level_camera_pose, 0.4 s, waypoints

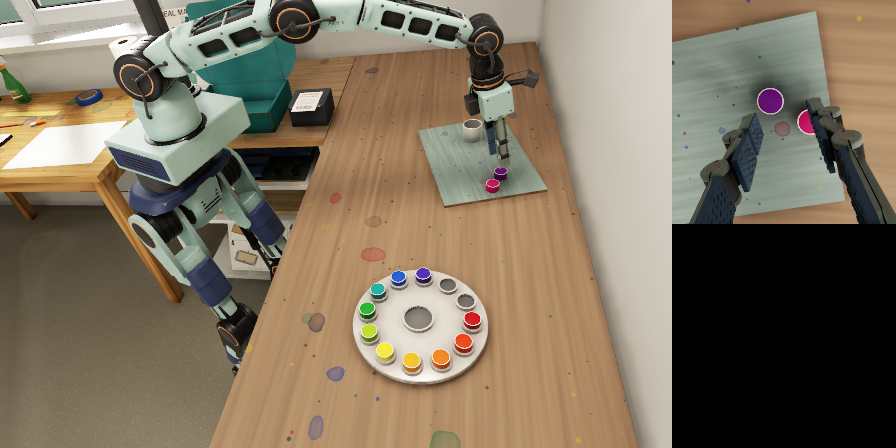R 267 648 884, 18 98 2, 12 0 -99, 45. Base. Camera 745, -11 67 73, 99 17 0
R567662471518598502512500401045 B500500500

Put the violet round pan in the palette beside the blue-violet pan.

R570665475520598502512499401045
